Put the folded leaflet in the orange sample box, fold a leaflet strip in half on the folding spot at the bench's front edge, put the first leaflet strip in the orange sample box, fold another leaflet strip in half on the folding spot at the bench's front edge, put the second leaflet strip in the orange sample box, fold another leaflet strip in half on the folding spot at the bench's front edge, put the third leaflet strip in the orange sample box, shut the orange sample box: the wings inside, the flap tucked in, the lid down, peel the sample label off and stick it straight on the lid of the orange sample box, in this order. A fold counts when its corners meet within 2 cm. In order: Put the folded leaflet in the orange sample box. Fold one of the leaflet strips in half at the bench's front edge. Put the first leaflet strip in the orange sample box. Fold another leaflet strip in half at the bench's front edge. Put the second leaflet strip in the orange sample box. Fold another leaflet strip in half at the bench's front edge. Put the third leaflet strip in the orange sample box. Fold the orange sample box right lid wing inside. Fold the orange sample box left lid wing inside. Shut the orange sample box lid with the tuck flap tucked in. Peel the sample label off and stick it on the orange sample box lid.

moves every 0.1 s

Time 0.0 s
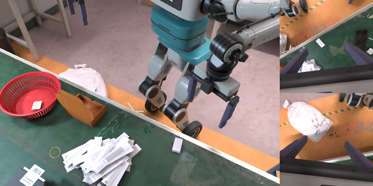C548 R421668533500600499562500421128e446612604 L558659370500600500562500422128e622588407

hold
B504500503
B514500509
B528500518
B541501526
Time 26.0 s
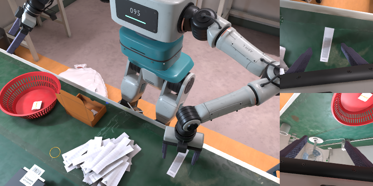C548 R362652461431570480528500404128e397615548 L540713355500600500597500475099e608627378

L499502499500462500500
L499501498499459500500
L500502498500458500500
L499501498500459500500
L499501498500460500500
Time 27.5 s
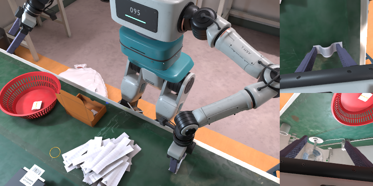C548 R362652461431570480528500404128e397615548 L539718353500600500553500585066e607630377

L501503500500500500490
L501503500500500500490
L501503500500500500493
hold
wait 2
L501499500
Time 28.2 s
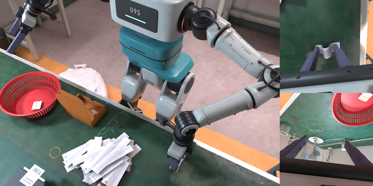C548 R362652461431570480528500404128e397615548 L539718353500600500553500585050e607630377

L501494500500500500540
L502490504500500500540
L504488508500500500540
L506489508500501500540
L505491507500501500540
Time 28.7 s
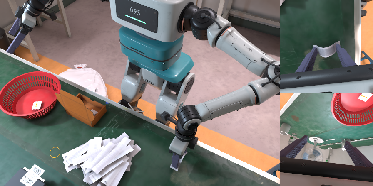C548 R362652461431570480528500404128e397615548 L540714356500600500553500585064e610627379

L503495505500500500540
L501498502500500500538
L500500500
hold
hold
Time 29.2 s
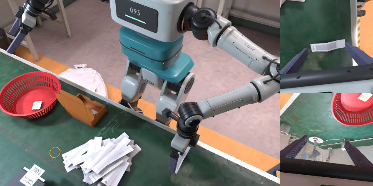C548 R362652461431570480528500404128e397615548 L541712357500600500554500584127e611626380

hold
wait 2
L501505503500499500490
L501510505
L501512504
L500511503
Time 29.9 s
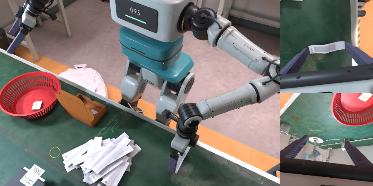C548 R362652461431570480528500404128e397615548 L541715358500600500553500585127e611627380

L500510501
L500509500500500500460
L501505500500500500460
L501503500500500500490
L501504500500500500490
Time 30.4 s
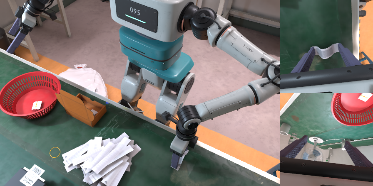C548 R362652461431570480528500404128e397615548 L541718359500600500553500585087e610628379

L501504500500500500490
L501504500500500500490
L501504500500500500490
L501504500500500500492
hold
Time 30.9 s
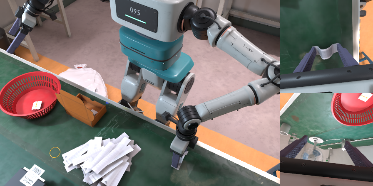C548 R362652461431570480528500404128e397615548 L541718359500600500553500585076e610628379

L501504501500500500490
L501504501500500500490
L501504501500500500490
hold
L501504501500500500495
hold
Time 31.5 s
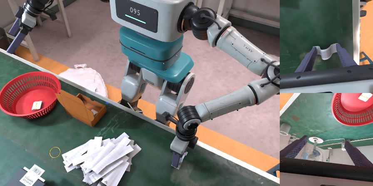C548 R362652461431570480528500404128e397615548 L541718358500600500553500585066e610628379

hold
hold
hold
L501503501
L501501501
L501498501
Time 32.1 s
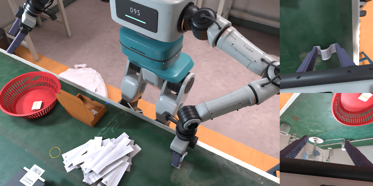C548 R362652461431570480528500404128e397615548 L541718359500600500553500585061e610628379

L501496500
L500494500500500500490
L500496500500500500490
L500499500500500500490
L500500500500500500490
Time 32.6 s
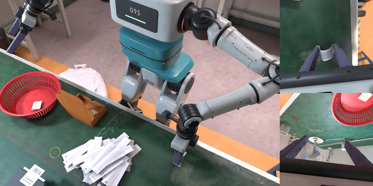C548 R362652461431570480528500404128e397615548 L542716359500600500553500585051e611627380

L500500500500500500490
L500500500500500500490
L500500500500500500490
hold
L500500499500500500490
L500500499500500500490
L499500500500500500490
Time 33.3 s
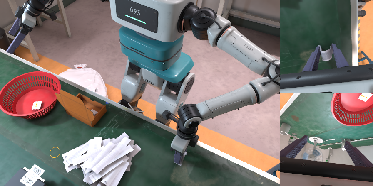C548 R362652461431570480528500404128e397615548 L542716359500600500553500585041e611627380

hold
L500500500500500500493
hold
hold
hold
L500500500499500500500
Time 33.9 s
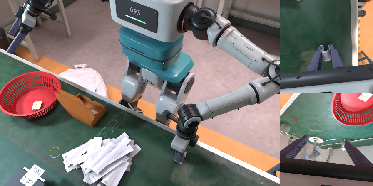C548 R362652461431570480528500404128e397615548 L542716359500600500553500585025e611627380

L501500501495500503500
L502498502490500506500
L503496502484500510500
L502494503481500512500
L501494504484500510500
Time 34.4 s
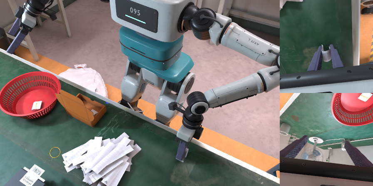C548 R362652461431570480528500404128e397615548 L543715360487597477551526582025e620621388

L500496503490500507490
L500498501495500504490
L500499500499500501490
L500501500500500500500
L500501499500500500492
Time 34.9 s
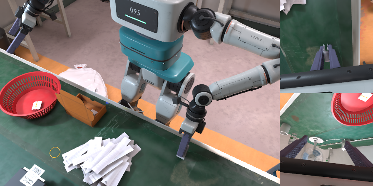C548 R362652461431570480528500404128e397615548 L542713360480593468549537579015e623618391

L500500500500500500493
hold
L500500500500500500495
hold
hold
L501500500500500500540
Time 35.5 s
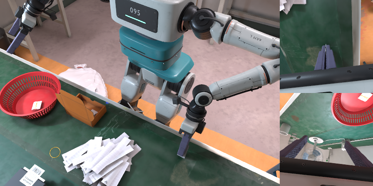C548 R362652461431570480528500404128e397615548 L542713360480593468549538579002e623618391

L501500500500500500540
L500500500500500500540
L500500500500500500540
L500500500500500500540
L500500500500500500532
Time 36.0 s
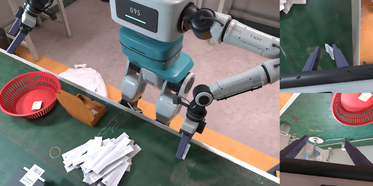C548 R362652461431570480528500404128e397615548 L543713360480593468549538579042e623618392

hold
hold
hold
hold
L500500501501500499530
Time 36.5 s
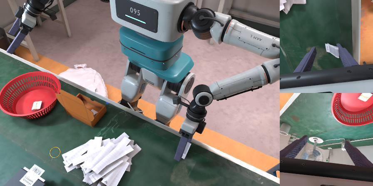C548 R362652461431570480528500404128e397615548 L543713360480593468549538579070e623618392

L502497503505500497500
L504493506510500494500
L506487508515500490500
L507484511519502487460
L505485511516511489460
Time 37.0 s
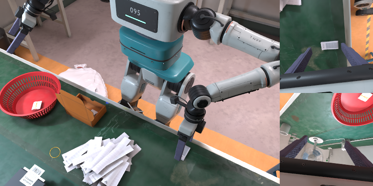C548 R362652461431570480528500404128e397615548 L545708364494599489553512584100e620620388

L503489508511522492460
L502494504505535495500
L501498501502544498500
L500499500500548500472
L500499499500548500500
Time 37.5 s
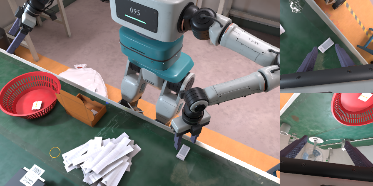C548 R362652461431570480528500404128e397615548 L546705366500600500595500532060e617622385

L500499500500547500500
L500499500500545500500
L500499500500538500500
L500499500500530500500
L500499500500521500500
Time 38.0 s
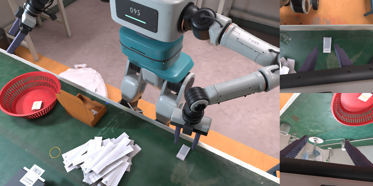C548 R362652461431570480528500404128e397615548 L546704366500600500592500462056e617622385

L500500500500512500500
L500500500500505500500
hold
hold
L500511498500501500490
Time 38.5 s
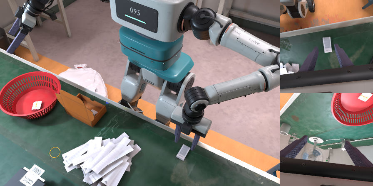C548 R362652461431570480528500404128e397615548 L546704366500600500585500447056e617622385

L500522496
L501525497500501500500
L500523498
L500519499
L500515499
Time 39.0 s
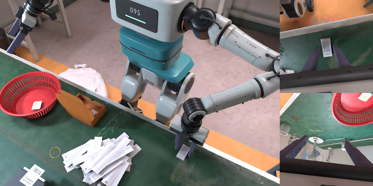C548 R362652461431570480528500404128e397615548 L546716365500600500584500446046e615626383

L500508500
hold
hold
L500500500500501500481
hold
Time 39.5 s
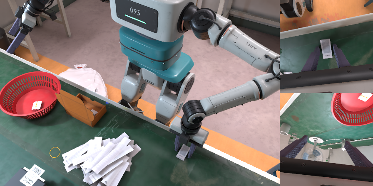C548 R362652461431570480528500404128e397615548 L546718365500600500583500445046e615626383

L500500500500500500500
hold
hold
hold
L500499500
L500489500
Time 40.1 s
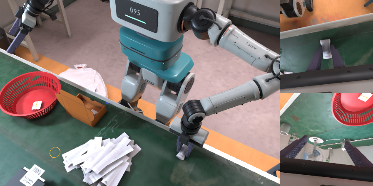C548 R362652461431570480528500404128e397615548 L546718365500600500584500445028e615626383

L500478500
L500474500
L500477500
L500486500
hold
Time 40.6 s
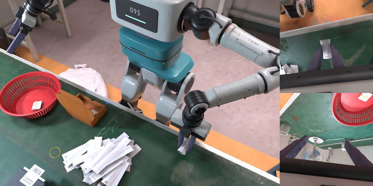C548 R362652461431570480528500404128e397615548 L546707365500600500584500445027e617623385

hold
hold
L488499505
L475497511499499501500
L464496516498499501500
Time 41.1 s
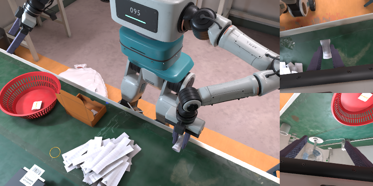C548 R362652461431570480528500404128e397615548 L541706367499600500584500446027e614625382

L457495520497499501500
L454494522497499501500
L454494522498499502500e458520479
L454495521498499502500e454516480
L454495522498499502500
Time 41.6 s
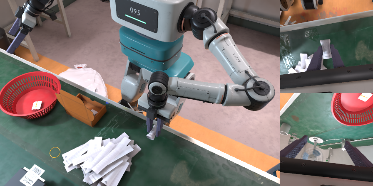C548 R362652461431570480528500404128e397615548 L514703380497600494585499448027e592637370

L454495522498499502500
L454496522
L454497523499499501500
L454497523499499501500
L454498523499500501500
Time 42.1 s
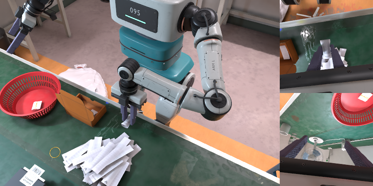C548 R362652461431570480528500404128e397615548 L488701392496600491586499449027e562644366

L454499523
L455499524e449498508
L455499523e450491510
L455499523e453493514
L455500524
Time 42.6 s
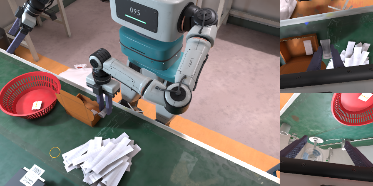C548 R362652461431570480528500404128e397615548 L463700405496600491586499449027e533643372

L454500524
L454500523
L455499523
L457499522
L465500518
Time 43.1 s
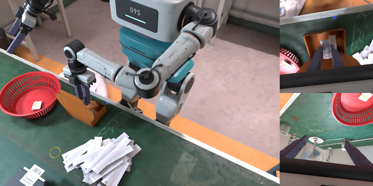C548 R362652461431570480528500404128e397615548 L439700418496600491586499449027e509640386

L476500512
L488500506
L496500501
hold
hold
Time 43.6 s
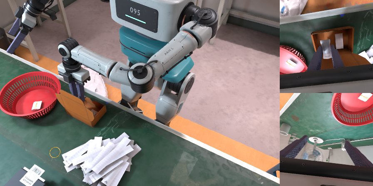C548 R362652461431570480528500404128e397615548 L435700420495599491586500449027e504639391

L500509501
L500517502
L500520501e503513503
L500520500
L499519499
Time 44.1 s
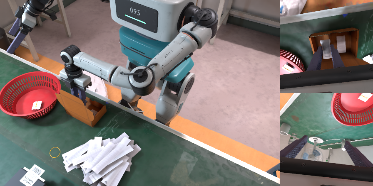C548 R362652461431570480528500404128e397615548 L434710420495599491586500449027e505643392

L499519499
L499517498
L499514499500500500512
L500508499
L500503500
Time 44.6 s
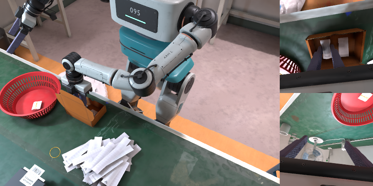C548 R362652461431570480528500404128e397615548 L434717420495600491586499449027e505646394

hold
hold
hold
L500497500
L501486501
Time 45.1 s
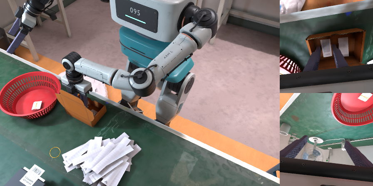C548 R362652461431570480528500404128e397615548 L434716420495600491586500449039e505646394

L502474502
L505462501
L512458498500500500509
L525471488e518494478
L538487478501500499500
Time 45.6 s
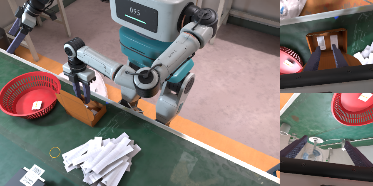C548 R362652461431570480528500404128e397615548 L440699418494599491586500449039e509640387

L544497473
L545500473501500498500
L545501473502500498500
L544501471502501498500
L538501465502502498500e543501482
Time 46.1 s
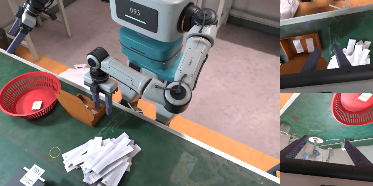C548 R362652461431570480528500404128e397615548 L464697403495600494586501448048e532641371

L529502459501503498500
L517503454502504498500
L506503450502506498500
L499502448501507498500
L497502449501507498500
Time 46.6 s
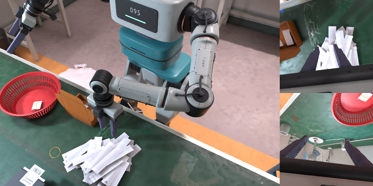C548 R362652461431570480528500404128e397615548 L471699375498600498579500439048e547638366

L496502449501506498500
L496502452501506499500
L497502461501505499500
L498502472500504499500
L498501486
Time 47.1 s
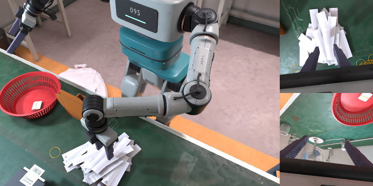C548 R362652461431570480528500404128e397615548 L470700354501600501573500432048e544635365

L499500496
hold
hold
L493504491500499500492
L487507481
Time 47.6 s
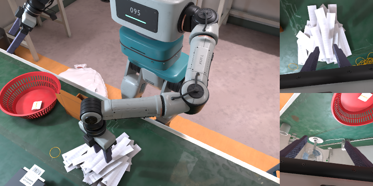C548 R363652461431570480528500404128e397615548 L468701351501600500574500433048e542635366

L484509476500498500500
L484511476
L489514484499499501500
L495517493499499501500
L499518498
